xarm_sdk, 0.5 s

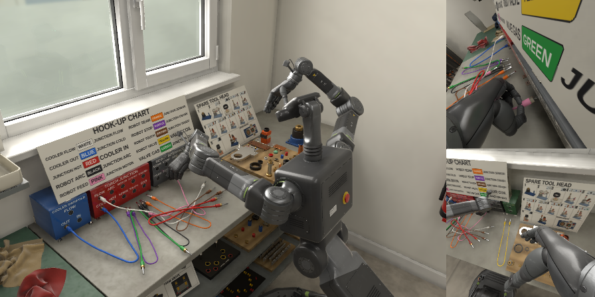R 396 -281 331, -27 55 -79, 94 -3 -34, 96, tips 15 -12 123, 21 106 124, 4 106 125, -13 107 122, -28 104 102. L 669 107 27, 24 0 -97, 0 -100 0, 0, tips 17 -39 107, 19 -54 109, 7 -45 63, -10 -43 56, -22 -42 51. Base. Camera -435 1108 974, 56 -68 -47, -77 -64 2
right.set_servo_cartesian([395.6, -281.2, 331.4, -156.6, -30.7, 75.8])
right.set_gripper_position(850)
right.move_thumb(15.0, -12.0, 123.1)
right.move_index(21.1, 105.6, 124.2)
right.move_middle(4.0, 106.3, 125.3)
right.move_ring(-12.5, 106.7, 121.6)
right.move_little(-28.1, 104.4, 102.2)
left.set_servo_cartesian([668.8, 107.4, 27.3, -179.8, -13.9, 0.0])
left.set_gripper_position(0)
left.move_thumb(16.9, -39.0, 106.6)
left.move_index(18.7, -53.9, 109.1)
left.move_middle(6.6, -45.1, 62.6)
left.move_ring(-10.1, -42.8, 55.5)
left.move_little(-21.9, -41.7, 50.5)
base.move(0.0, 0.0, 0.0)

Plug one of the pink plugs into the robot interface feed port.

right.set_servo_cartesian([396.2, -281.4, 331.1, -156.5, -30.7, 75.8])
left.set_servo_cartesian([682.0, 107.8, 29.3, -180.0, -15.7, 0.0])
left.move_thumb(21.7, -64.7, 86.2)
left.move_index(24.7, -28.5, 86.9)
left.move_middle(6.6, -45.1, 62.5)
left.move_ring(-10.7, -42.2, 56.1)
left.move_little(-21.4, -41.3, 51.2)
